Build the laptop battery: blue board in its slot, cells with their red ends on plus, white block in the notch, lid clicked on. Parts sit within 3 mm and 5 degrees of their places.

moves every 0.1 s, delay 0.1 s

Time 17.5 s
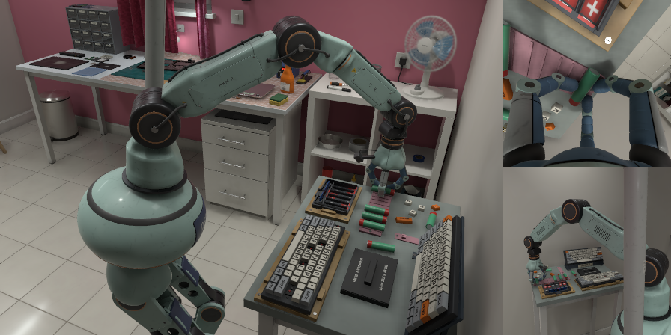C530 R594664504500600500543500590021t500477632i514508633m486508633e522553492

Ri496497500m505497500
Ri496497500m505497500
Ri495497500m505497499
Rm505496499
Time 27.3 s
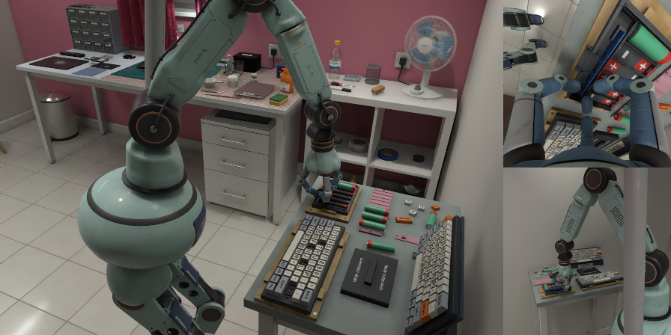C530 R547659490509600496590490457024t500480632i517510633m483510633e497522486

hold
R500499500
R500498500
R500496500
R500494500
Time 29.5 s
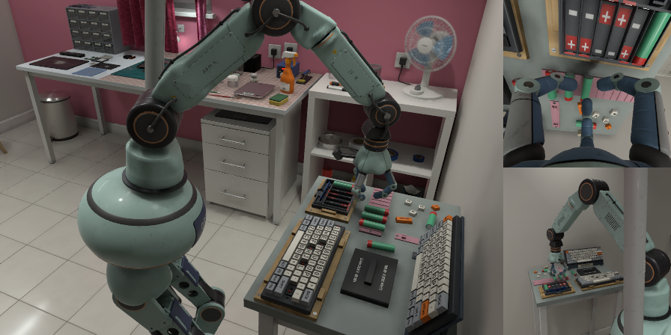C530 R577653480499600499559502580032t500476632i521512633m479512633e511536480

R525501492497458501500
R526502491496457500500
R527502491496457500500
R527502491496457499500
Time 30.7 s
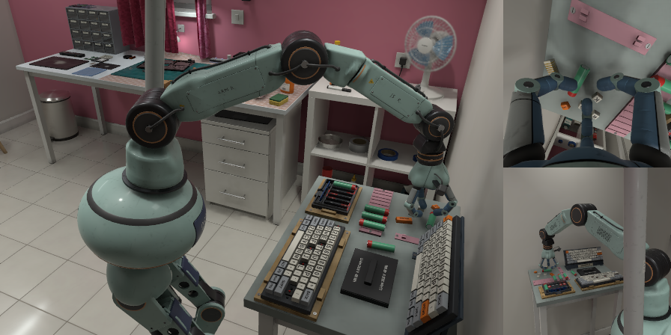C530 R612659467512599492415515551032t500476632i521512633m479512633e526560476

R500500500
hold
R500501500
R501509501
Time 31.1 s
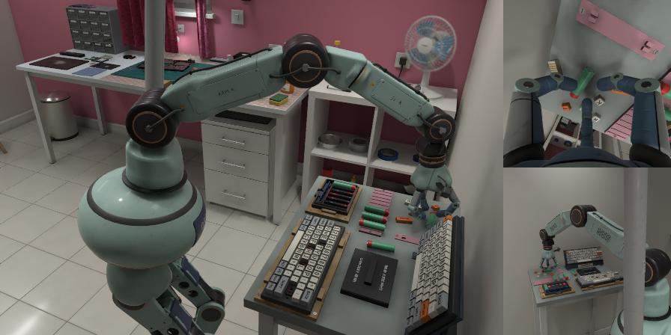C530 R613659467513599492415515550032t500476632i521512633m479512633e526560476

R502516502500500499500
R502516501
R501511500
R501506500
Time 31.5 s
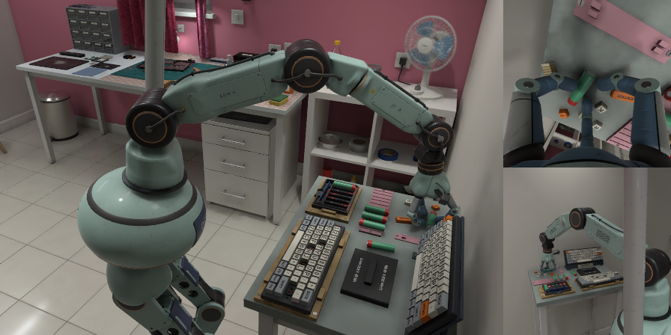C530 R613665468514599492415516550032t500476632i521512633m479512633e527563476

hold
R500500500
hold
hold
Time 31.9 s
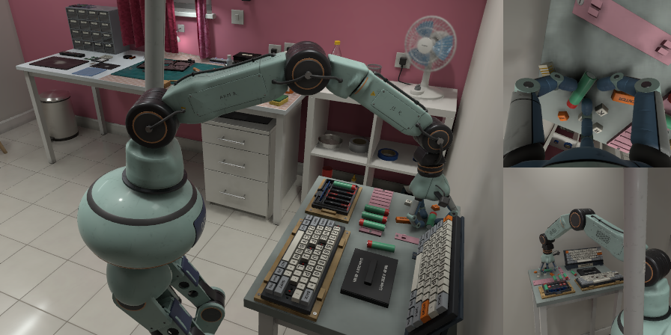C530 R613666468514599492415516550032t500476632i521512633m479512633e527564476

Rt500505501i495497500m505497500
hold
Rt500505500m505497500
Rt500499499i495497499m505497499
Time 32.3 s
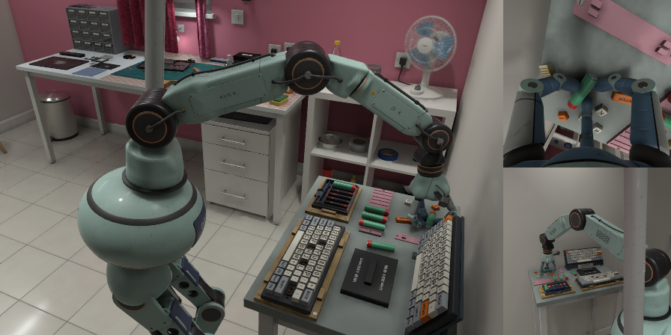C530 R613666468514599492415516550024t500479634i517510633m483510633e527564476

Ri495497499m500500499
hold
Ri496497500
Ri496497500
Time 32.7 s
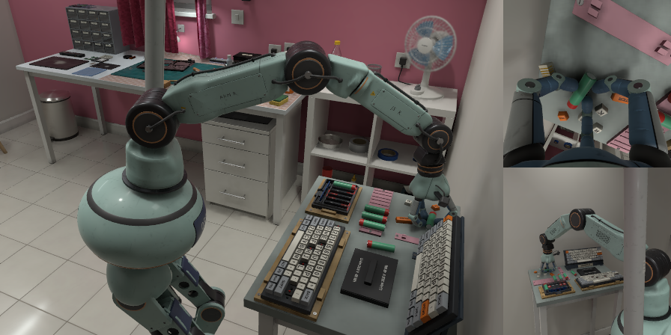C530 R613666468514599492415516550022t500477633i513508633m483510632e527564476

Rt500501500i500499500
Rt500504499i498498498m503498499
Rt500505498i497498496m505497497
hold
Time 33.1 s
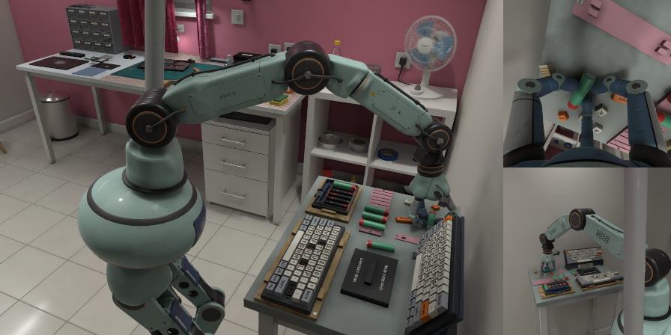C530 R613666468514599492415516550020t500478633i512508633m485509632e527564476

R499497501t500505498i496496497m504498498
R497488502500503501500i497496498
R491481507500508503500m502497499
R478481516501517505500
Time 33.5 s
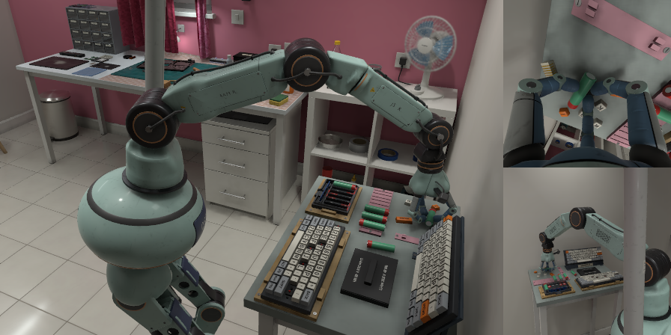C530 R611661469512599491418515555017t500479633i510508632m487509631e526561477

R466484524502527507500
R461489529504534509500
R460493529506539510500
R461495528507541510500
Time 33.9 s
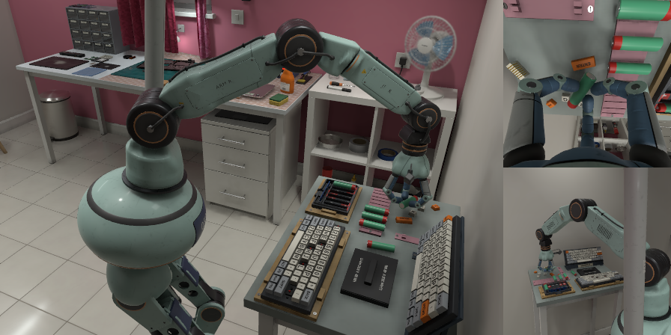C530 R595656481497600495451503587017t500479633i510508632m487509631e521551482

R459496528509542510500
R459498527510540508500
R459499527510539506500
R458500528510537505500
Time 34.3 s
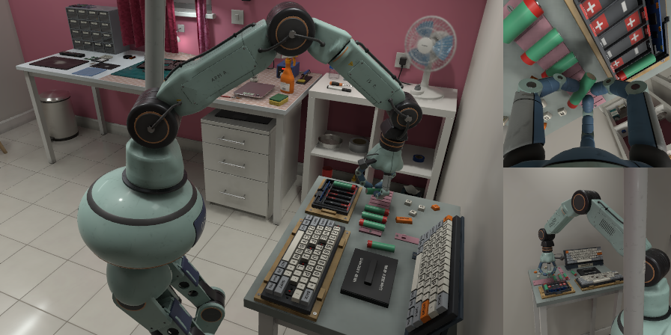C530 R577655493488598514511487599017t500479633i510508632m487509631e515541482

R461501526509532503500
R468502521507523502500
R478502515505513501500
R488502509
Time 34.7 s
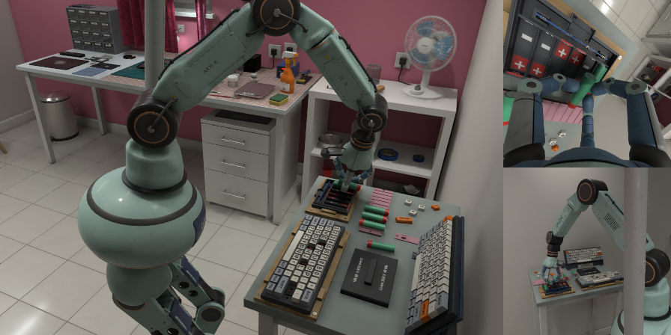C530 R564655503493596527544479587017t500479633i510508632m487509631e508532482

R494502505501502500500
hold
hold
hold
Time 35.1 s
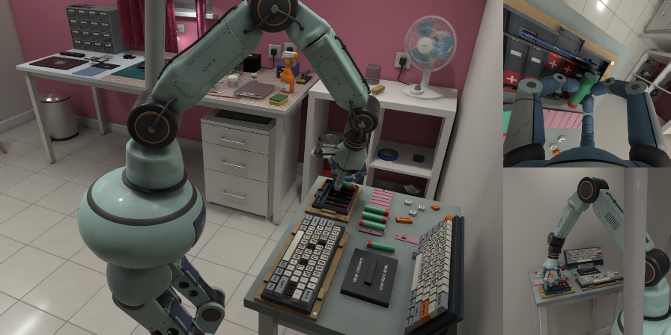C530 R562656504493596528546478586017t500479633i510508632m487509631e507531483

R499503499502500498500
R497505499503501496500
R498505499502501497500
R500504499
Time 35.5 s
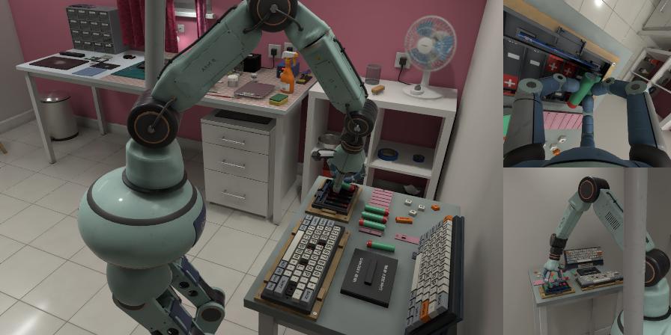C530 R561658504497595531546474585017t500479633i510508632m487509631e507531482

R501504499
R502503499
R502501499
R502500499
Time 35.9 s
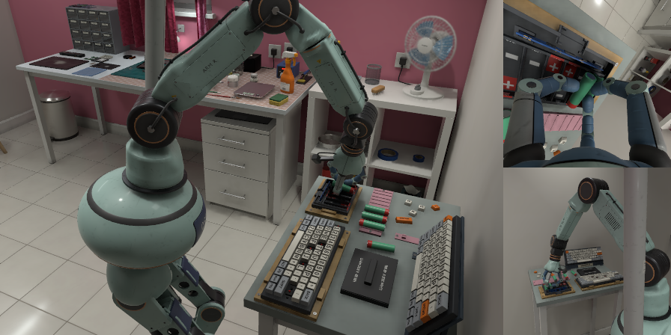C530 R562659503497595531546474585017t500479633i510508632m487509631e508532482

R502500499
hold
Rt500504498i498495497m500497499
hold
Rt500503498i499496498
Rt500501500i500499500m500499500
